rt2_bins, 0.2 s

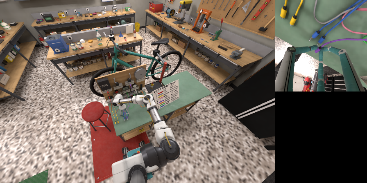R 465 -24 52, -43 -15 -89, 28 -96 3, 6, tips 0 -19 198, 3 1 199, -5 1 200. Base. Camera 14 -25 1165, 57 -17 -80, -30 -95 -1

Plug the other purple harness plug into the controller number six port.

0 122 119 152 150 114 186 234 128 128 128 128 128 128 128 128 128 128 128 128
